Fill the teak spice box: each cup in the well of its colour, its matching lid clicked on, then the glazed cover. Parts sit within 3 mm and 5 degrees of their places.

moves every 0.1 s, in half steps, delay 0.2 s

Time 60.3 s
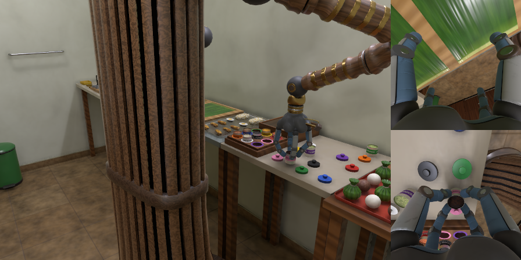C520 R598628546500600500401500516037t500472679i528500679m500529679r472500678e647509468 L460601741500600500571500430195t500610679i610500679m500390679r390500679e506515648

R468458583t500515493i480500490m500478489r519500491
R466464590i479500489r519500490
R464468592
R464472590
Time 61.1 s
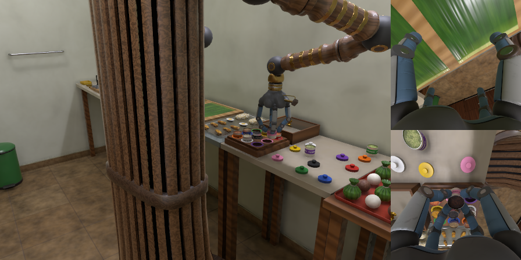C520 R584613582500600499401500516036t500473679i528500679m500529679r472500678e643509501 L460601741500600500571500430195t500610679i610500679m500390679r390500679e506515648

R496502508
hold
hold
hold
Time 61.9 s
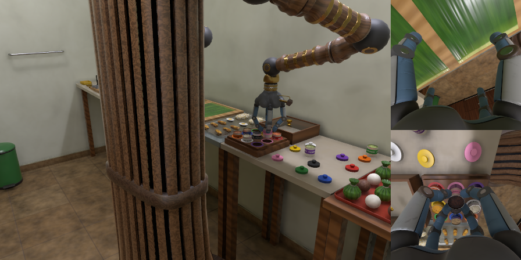C520 R582619588500600500401500516036t500473679i528500679m500529679r472500678e639512509 L460602741500600500571500430195t500610679i610500679m500390679r390500679e506515648

R500526496
R500522496
R500514498
R500510498t500511495i484501492m500483492r515499493
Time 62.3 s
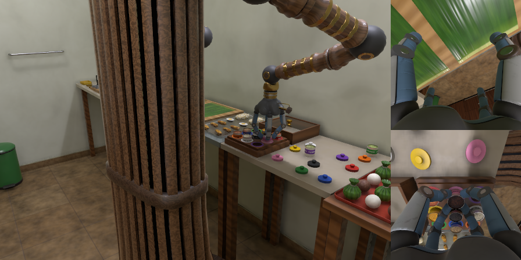C520 R582625588500600500401500516036t500473679i528500679m500529679r472500678e638516509 L460601741500600500571500430195t500610679i610500679m500390679r390500679e506515648

R500506498t500504499i494500498m500494498r505500498
Rt500499500i501500500m500501500r499500500
Rt500499500i501500500m500501500r499500500
R500502498t500498500i502500500m500502500r498500500
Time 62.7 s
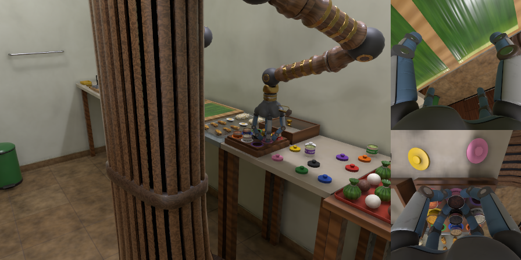C520 R582627588500600500401500516038t500472679i529500679m500529680r471500679e637517509 L460602741500600500571500430195t500610679i610500679m500390679r390500679e506515648

Rt500498500i502500500m500502500r498500500
Rt500494499i505500499m500506499r494500499
Rt500493499i507500499m500506499r494500500
Ri505500500
Rt500498500
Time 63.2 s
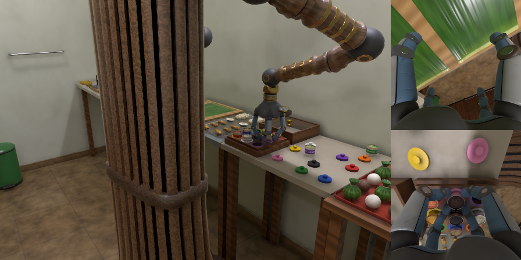C520 R582627588500600500401500516044t500468679i532500679m500532679r468500679e637517509 L460602741500600500571500430195t500610679i610500679m500390679r390500679e506515648

R500496496
R500482496
R502468496
R512464491e512474499
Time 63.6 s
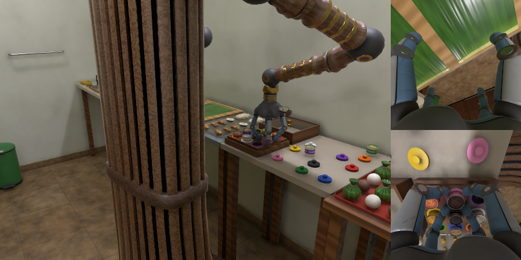C520 R582627588500600500401500516054t500463679i537500679m500537679r464500679e637517509 L460602741500600500571500430195t500610679i610500679m500390679r390500679e506515648

R525466485
R549472474
R570480463
R584488456
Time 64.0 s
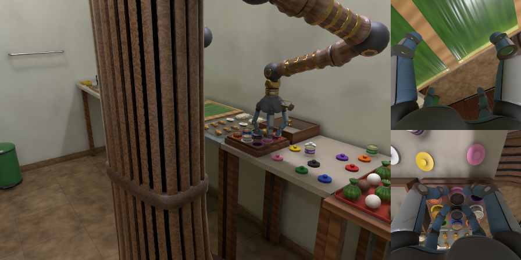C520 R585620587500600500401500516054t500464679i537500679m500537679r464500679e640512507 L460602741500600500571500430195t500610679i610500679m500390679r390500679e506515648

R588492456
R588498456e520472443
R588504456
R584508458
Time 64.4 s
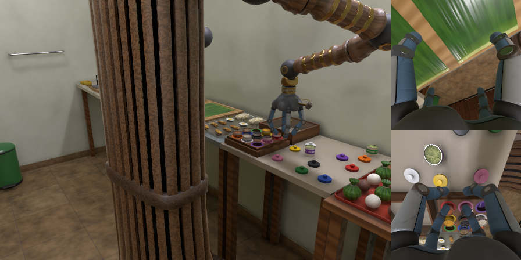C520 R602617579500600500401500516054t500464679i537500679m500537679r464500679e646506492 L460601741500600500571500430195t500610679i610500679m500390679r390500679e506515648

R576512461
R557514470
R537514480
R516510491
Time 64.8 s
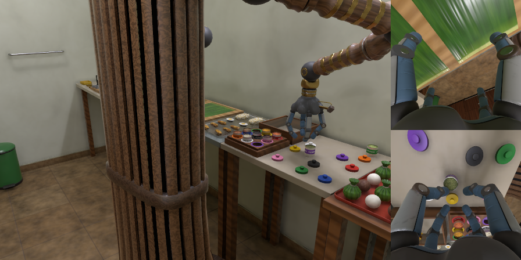C520 R620619570499600500401499516054t500464679i537500679m500537679r464500679e649502480 L460601741500600500571500430195t500610679i610500679m500390679r390500679e506515648

hold
hold
R498498498
R500502496
